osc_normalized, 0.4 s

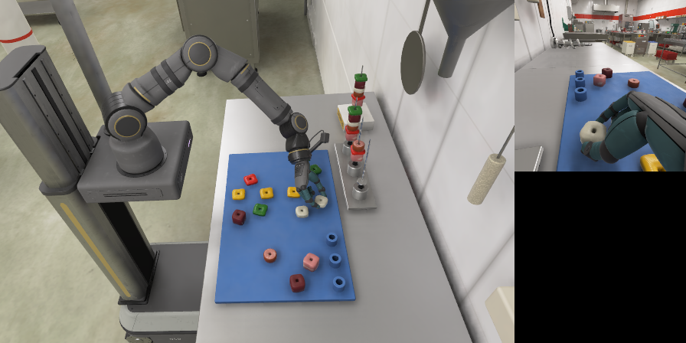R 572 -140 38, 58 -35 -73, -52 -85 0, 17, tips 13 19 104, 13 60 105, 6 37 58. Base. Camera 463 -767 794, -6 70 -71, 100 1 -7

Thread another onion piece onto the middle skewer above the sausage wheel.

[0.147, 0.243, 0.445, 0.000, 0.000, 0.226, 0.94, -0.001, -0.019, 0.000, -0.005, 0.019, 0.002, 0.000, 0.000, -0.007, 0.000, 0.000, 0.000]
